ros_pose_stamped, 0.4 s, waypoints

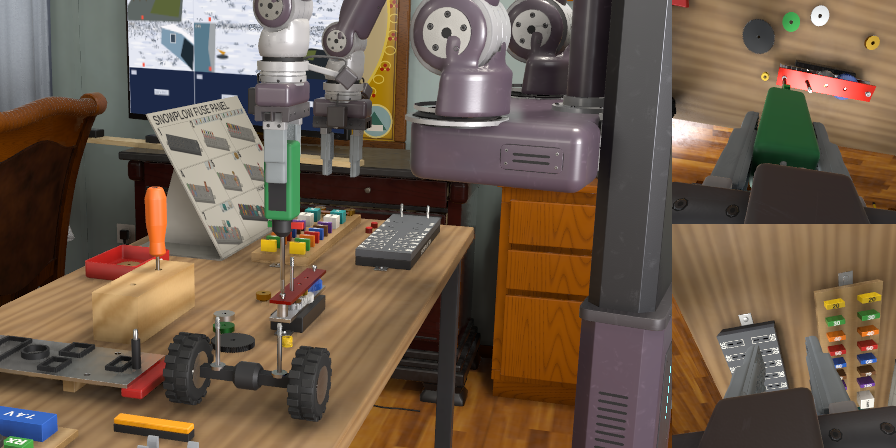R 394 -171 184, 0 0 -100, 98 19 0, 40. L 308 194 240, -1 1 -100, 19 -98 -1, 46. Base. Camera -332 1338 461, 43 -88 -22, -90 -44 2
right_pose: {position: {x: 0.3942, y: -0.1712, z: 0.1841}, orientation: {x: 0.637, y: 0.771, z: 0.003, w: 0.000}}
right_gripper: {position: 0.0395}
left_pose: {position: {x: 0.3079, y: 0.1944, z: 0.2396}, orientation: {x: -0.996, y: -0.094, z: 0.004, w: 0.003}}
left_gripper: {position: 0.0462}
base: {forward: 0.0000, left: 0.0000, turn_left: 0.000}

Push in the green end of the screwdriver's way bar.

right_pose: {position: {x: 0.3949, y: -0.1711, z: 0.1838}, orientation: {x: 0.637, y: 0.771, z: 0.004, w: -0.001}}
left_pose: {position: {x: 0.3073, y: 0.1947, z: 0.2357}, orientation: {x: -0.996, y: -0.094, z: 0.003, w: 0.002}}
left_gripper: {position: 0.0360}
base: {forward: 0.0001, left: 0.0001, turn_left: 0.000}
